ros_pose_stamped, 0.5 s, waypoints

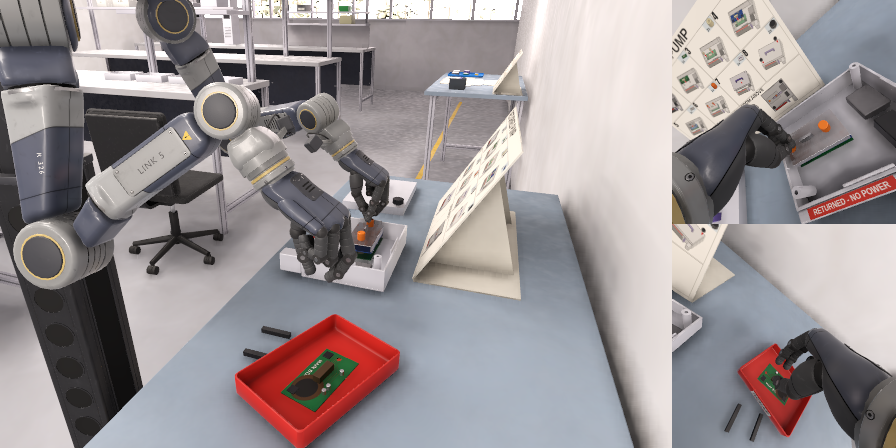R 450 -264 138, 0 0 -100, 96 -27 0, 16, tips 15 31 124, 24 62 126, 6 62 125, -10 40 66, -22 39 60. L 517 84 69, 3 -1 -100, -96 26 -3, 0, tips 15 -45 123, 24 -47 125, 6 -46 123, -10 -40 60, -21 -39 55. Base. Camera 504 -795 447, -6 91 -42, 100 7 1
right_pose: {position: {x: 0.4503, y: -0.2643, z: 0.1379}, orientation: {x: 0.795, y: 0.606, z: 0.003, w: 0.000}}
right_gripper: {position: 0.0161}
right_thumb: {thumb_x: 0.0146, thumb_y: 0.0311, thumb_z: 0.1244}
right_index: {index_x: 0.0236, index_y: 0.0624, index_z: 0.1257}
right_middle: {middle_x: 0.0060, middle_y: 0.0620, middle_z: 0.1248}
right_ring: {ring_x: -0.0097, ring_y: 0.0400, ring_z: 0.0656}
right_little: {little_x: -0.0215, little_y: 0.0386, little_z: 0.0596}
left_pose: {position: {x: 0.5175, y: 0.0843, z: 0.0692}, orientation: {x: -0.607, y: 0.794, z: -0.013, w: 0.009}}
left_gripper: {position: 0.0000}
left_thumb: {thumb_x: 0.0148, thumb_y: -0.0447, thumb_z: 0.1228}
left_index: {index_x: 0.0238, index_y: -0.0475, index_z: 0.1248}
left_middle: {middle_x: 0.0056, middle_y: -0.0457, middle_z: 0.1226}
left_ring: {ring_x: -0.0096, ring_y: -0.0398, ring_z: 0.0602}
left_little: {little_x: -0.0208, little_y: -0.0392, little_z: 0.0547}
base: {forward: 0.0000, left: 0.0000, turn_left: 0.000}

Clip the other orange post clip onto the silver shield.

right_pose: {position: {x: 0.4527, y: -0.2645, z: 0.1370}, orientation: {x: 0.796, y: 0.606, z: 0.002, w: 0.000}}
right_gripper: {position: 0.0160}
right_thumb: {thumb_x: 0.0146, thumb_y: 0.0305, thumb_z: 0.1245}
right_index: {index_x: 0.0235, index_y: 0.0623, index_z: 0.1257}
right_middle: {middle_x: 0.0060, middle_y: 0.0617, middle_z: 0.1248}
right_ring: {ring_x: -0.0097, ring_y: 0.0401, ring_z: 0.0658}
right_little: {little_x: -0.0213, little_y: 0.0386, little_z: 0.0597}
left_pose: {position: {x: 0.5206, y: 0.0901, z: 0.0823}, orientation: {x: -0.608, y: 0.794, z: -0.010, w: 0.007}}
left_thumb: {thumb_x: 0.0199, thumb_y: -0.0748, thumb_z: 0.1047}
left_index: {index_x: 0.0178, index_y: -0.0306, index_z: 0.1159}
left_middle: {middle_x: 0.0046, middle_y: -0.0347, middle_z: 0.1146}
left_ring: {ring_x: -0.0095, ring_y: -0.0408, ring_z: 0.0577}
left_little: {little_x: -0.0210, little_y: -0.0402, little_z: 0.0524}
base: {forward: 0.0001, left: 0.0000, turn_left: 0.000}
